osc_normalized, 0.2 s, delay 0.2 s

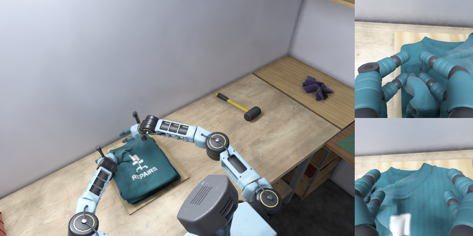R 754 -47 1043, 66 21 -72, 8 -97 -22, 93, tips 19 -55 131, 19 54 131, -19 54 131, -19 -54 131. L 737 115 976, 72 -14 -67, -6 -99 14, 12, tips 18 14 131, 19 -13 131, -19 -15 131, -19 15 131. Base. Camera -151 232 2049, 61 -37 -71, -56 -83 -5

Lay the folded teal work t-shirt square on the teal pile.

[0.000, -0.025, 0.001, 0.000, 0.000, 0.000, -0.74, 0.000, 0.000, 0.000, 0.000, 0.000, 0.000, 0.000, 0.000, 0.000, 0.000, 0.000, 0.000, 0.000, 0.000, 0.000, 0.000, 0.000, 0.000, 0.55, 0.000, 0.000, 0.000, 0.000, 0.000, 0.000, 0.000, 0.000, 0.000, 0.000, 0.007, 0.001, 0.000, 0.000, 0.000]
